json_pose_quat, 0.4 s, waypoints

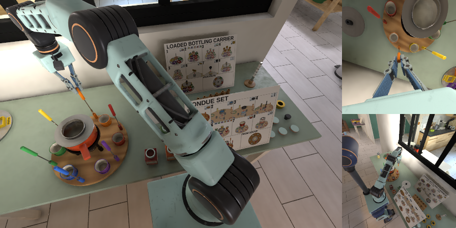R 544 401 253, -1 1 -100, -61 79 1, 12. Base. Camera -10 119 750, 55 -13 -83, -23 -97 0
{"arm": {"position": [0.544, 0.401, 0.253], "rotation": [0.004, 0.323, -0.946, -0.005], "gripper": 0.012}, "base": [0.000, 0.000, 0.000]}

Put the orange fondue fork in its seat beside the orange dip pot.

{"arm": {"position": [0.544, 0.401, 0.249], "rotation": [0.005, 0.323, -0.946, -0.004], "gripper": 0.000}}
